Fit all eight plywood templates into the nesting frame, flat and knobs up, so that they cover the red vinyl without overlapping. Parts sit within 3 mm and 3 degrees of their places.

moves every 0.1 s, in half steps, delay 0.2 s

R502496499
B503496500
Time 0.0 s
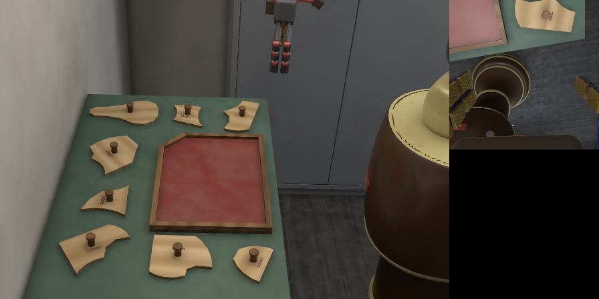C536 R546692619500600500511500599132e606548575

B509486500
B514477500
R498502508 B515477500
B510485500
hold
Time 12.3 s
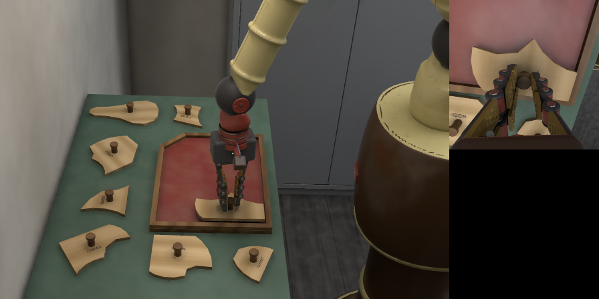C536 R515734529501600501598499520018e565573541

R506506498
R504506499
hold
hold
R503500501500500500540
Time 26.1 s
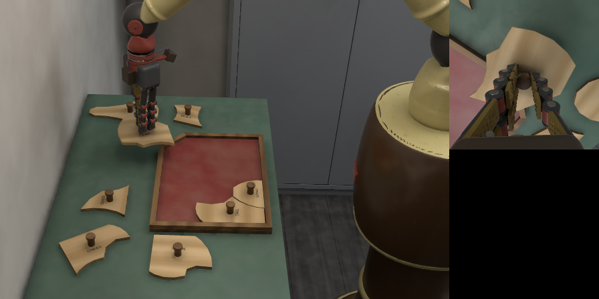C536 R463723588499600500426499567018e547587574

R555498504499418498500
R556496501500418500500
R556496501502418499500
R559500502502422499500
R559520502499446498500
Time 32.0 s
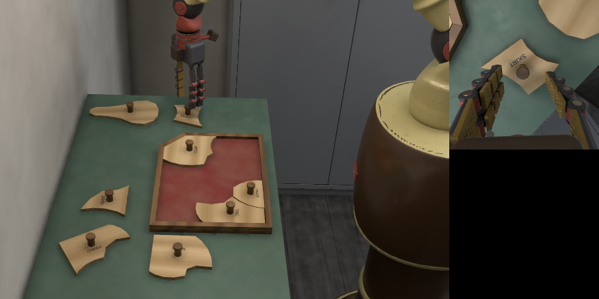C536 R486732636501600500438500578060e555591601

hold
R501518497500500500460
R499540496500500500460
R501540494500500500460
R499520498
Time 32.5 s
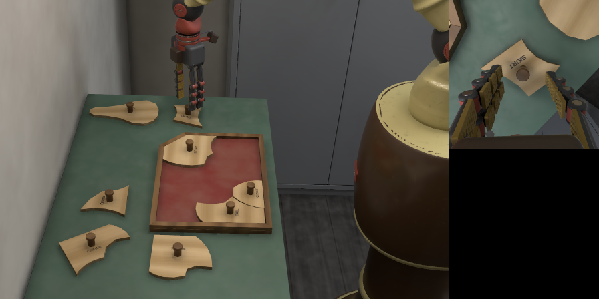C536 R486737636501600500438501578060e553594601

hold
R503496498501500502460
R503494498501500502460
R503496498500500500462
hold
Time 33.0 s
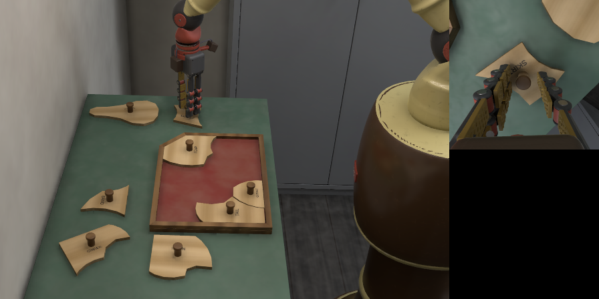C536 R486740636500600500438500578024e552596602

hold
hold
R501492497
R502466499
R506434494500498500500
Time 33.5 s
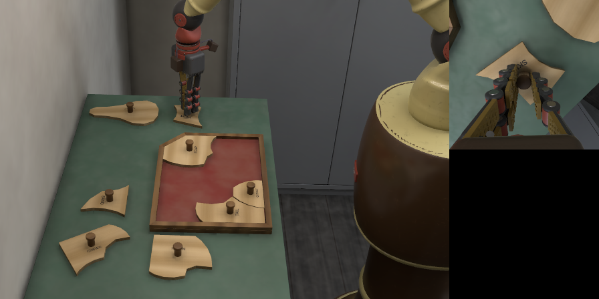C536 R486740636501600500438500578018e552596602

R517414472500478500500
R532418443500454500500
R544446418500432500500
R553480402499418498500
R557500398499414498500
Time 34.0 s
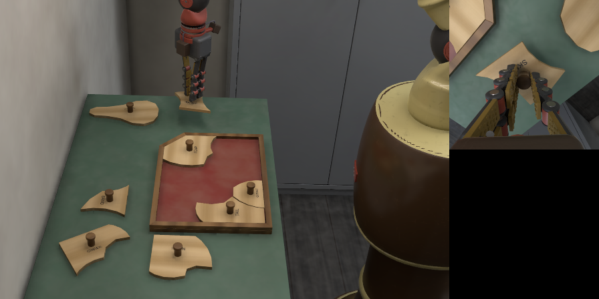C536 R492722625499600500417499555017e561579593

R556500400499412498500
R558498399499412498500
R560496398500412500500
R558496399500412500500
R558496399499412498500
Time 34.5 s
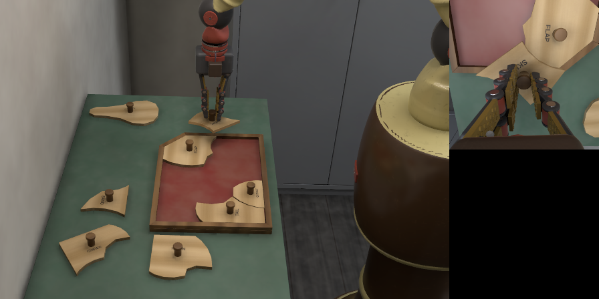C536 R507723597499600501403500475017e568569579

R558498399499414498500
R555502401499420498500
R551520414499444498500
R541538432497472499500
R525546462
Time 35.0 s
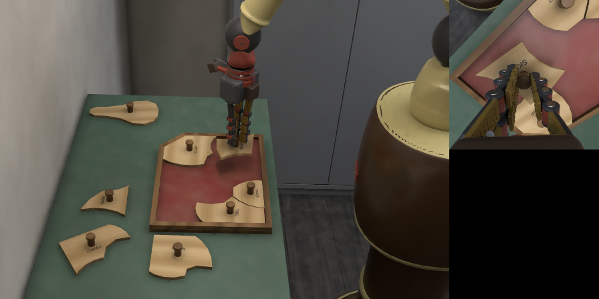C536 R521724571500600502444501417017e574564565

R507540488
R500522500
hold
R504496502500500500500
hold
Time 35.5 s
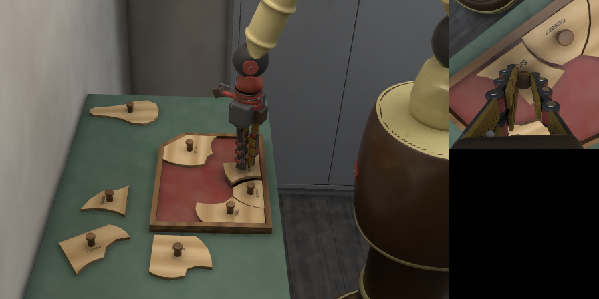C536 R524733565500600500448500415017e570569563

hold
R502496503
R503498505499500503500
R503502505
R504506502
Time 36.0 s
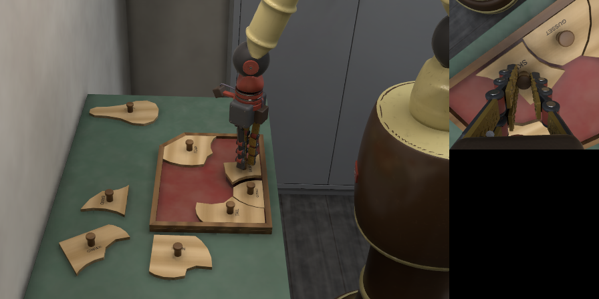C536 R524733566500600500448500415017e570569563

R504508499
R504508499
R504508499
R506506501
R504502502
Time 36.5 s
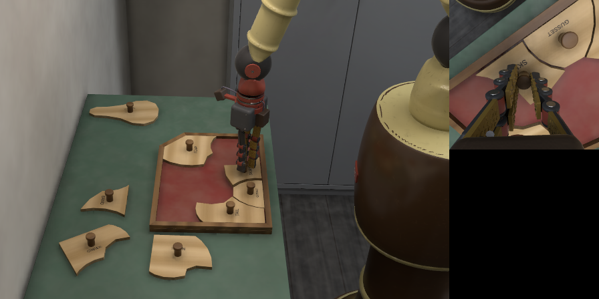C536 R525736565499600500448500415017e569571563

hold
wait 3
R502498503
hold
hold
R502496503
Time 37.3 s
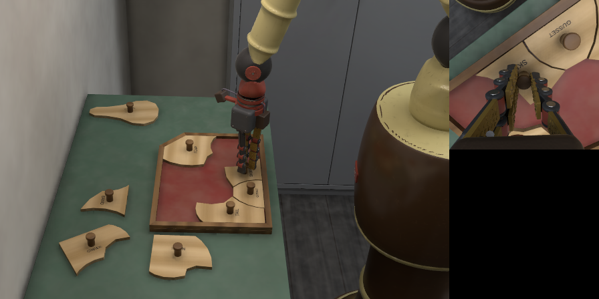C536 R525737566499600500448500415017e568571563

hold
R503496501500500500540
R503496501500500500540
R501498502500500500540
R501498502500502500540
R504496502500502500540
R504496502498500501540
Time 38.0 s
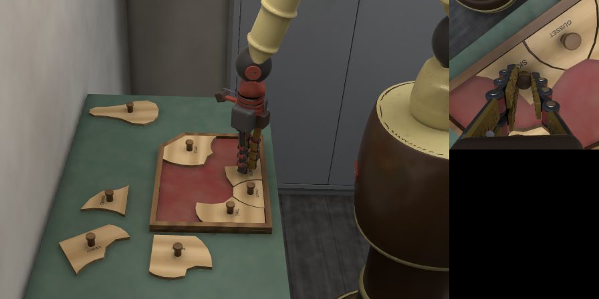C536 R525737566499600500448500415018e568571563

hold
R501498502
hold
hold
R501492502
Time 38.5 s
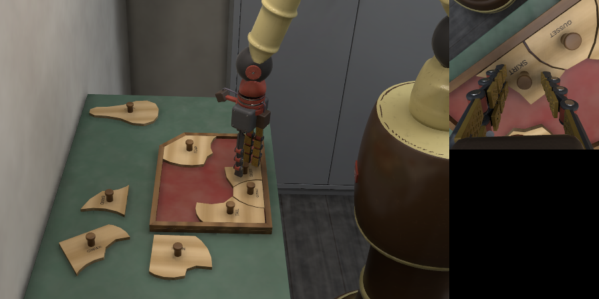C536 R525737566499600499448499415057e568571563

R497466499
R485442496500502500500
R447444482500508500500
R405460469500514500500
R381480461501520497500
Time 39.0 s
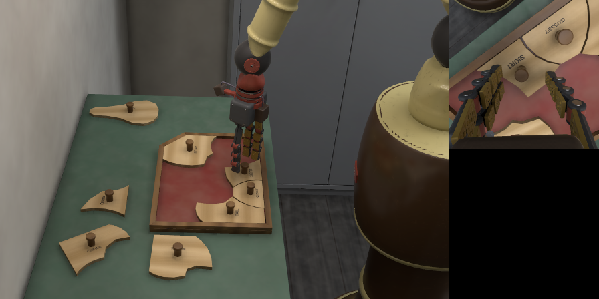C536 R522729565499600500446499416060e572567562

R375494460499524498500
R377498459500526500500
R380494460498526501500
R378492461499526503500
R378494461499524503500
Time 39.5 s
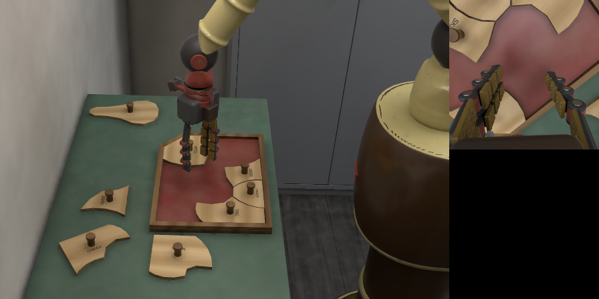C536 R489726554501600501430501429060e556578556

R378496461499524503500
R381500461498524501500
R393508465498522501500
R412518472499518503500
R446526483499510506500
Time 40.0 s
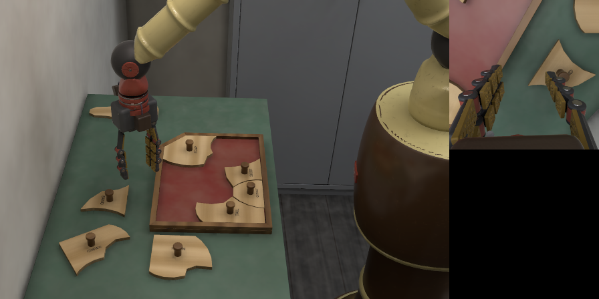C536 R455726544502600500415502447060e539598550

R477528494
R496516501
R502502503499500503500
hold
hold
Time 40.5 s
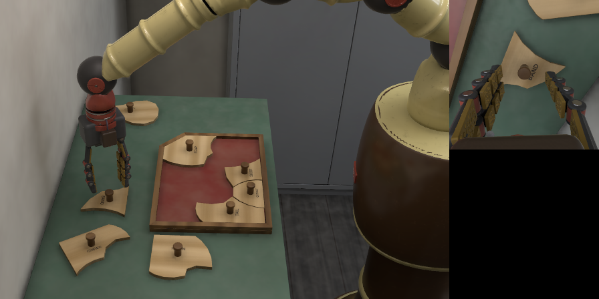C536 R444732540501600500412501453060e534608549

R503522501500500500460
R502542499500500500460
R503540501498500501460
R501518502
hold
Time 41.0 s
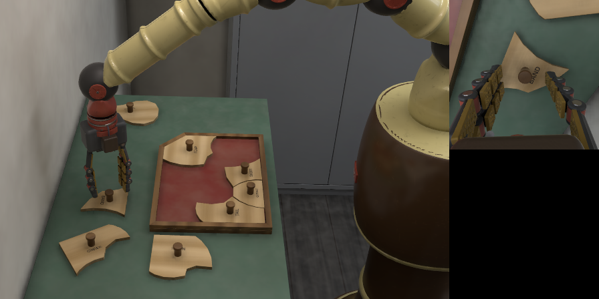C536 R444739540501600500412501453060e533613549

R506496501500500500460
R503496501500500500460
R501498502500500500460
R501498502500500500463
hold
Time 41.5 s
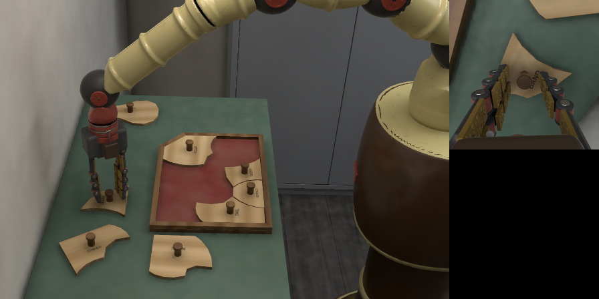C536 R444741540500600500412500453032e533613549

hold
R504490502
R504466502
R504440502500504500500
R509426506500522500500
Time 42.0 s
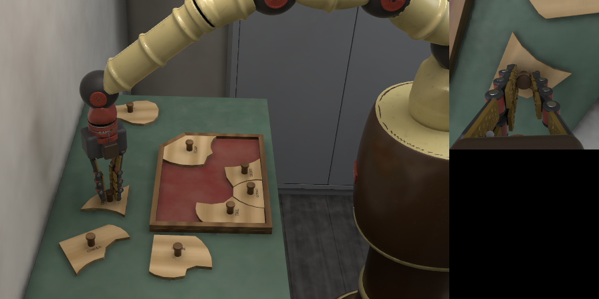C536 R444740540501600500412500453018e533611549

R516432509500542500500
R523450513500562500500
R528470517499578498500
R530484521499584498500
R532488522499584498500
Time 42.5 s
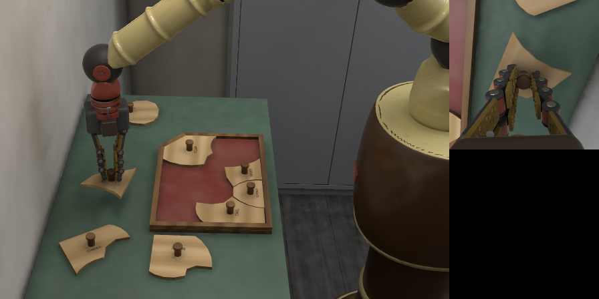C536 R448724542499600500401499489018e539598550

R536492522500584500500
R538494521500584500500
R536494522499584498500
R536496522499584498500
R534498523500582500500
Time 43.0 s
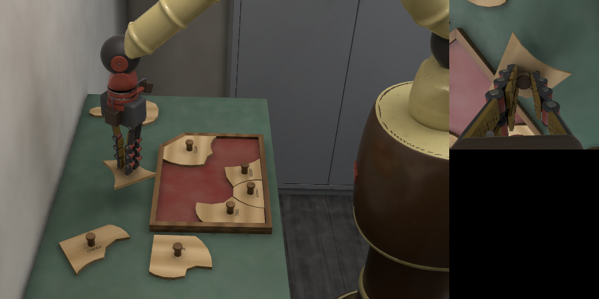C536 R456723547499600500423500564017e544591553

R537496523502582499500
R537496523499584498500
R536494522499584498500
R536496522499584498500
R536498522500584500500
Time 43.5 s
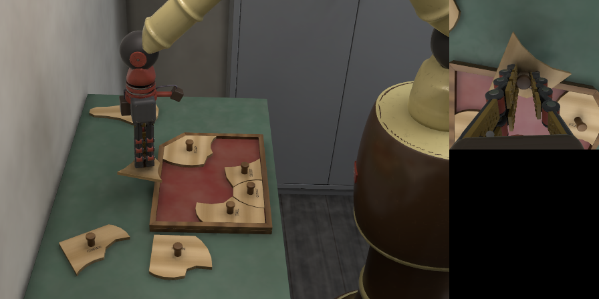C536 R466723553500600500491500600017e548585556

R536496522500584500500
R536496522501584497500
R536496522501584497500
R537502523500580500500
R542520527500558500500
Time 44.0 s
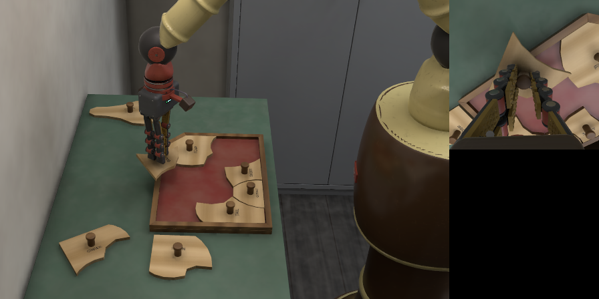C536 R475723559501600500565499576017e552581559

R545540528500532500500
R528544517500514500500
R512534507
R503518501
hold
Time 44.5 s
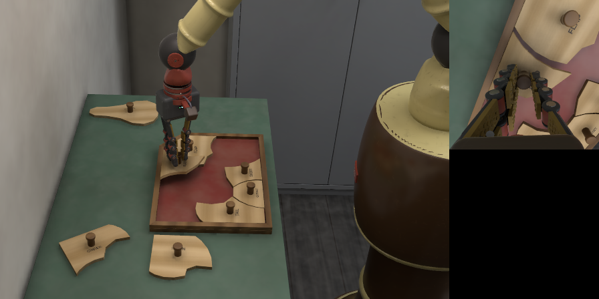C536 R484732564501600500589499546017e552583561

R504496502
hold
hold
hold
R501500502498498501500
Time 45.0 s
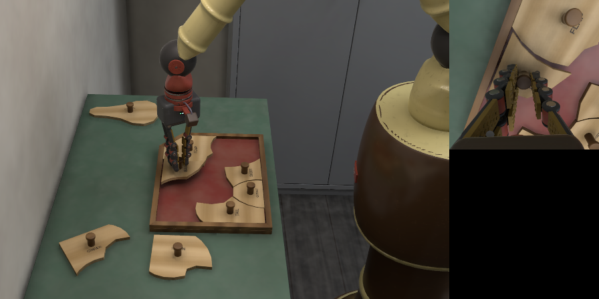C536 R484733564501600500589499546017e552583561

R501502502
R502504503501498502500
R502506503
R501508502
R499508503
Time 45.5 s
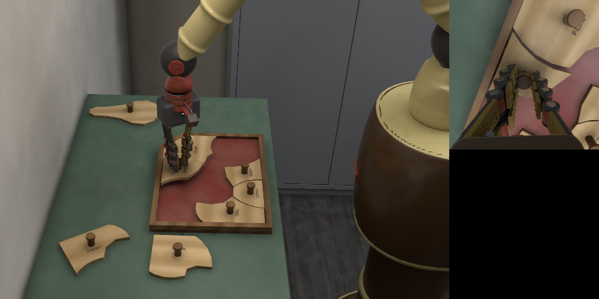C536 R484735564500600500588500547017e552584562

R501506504
R502504503
R501502502
hold
R503498501
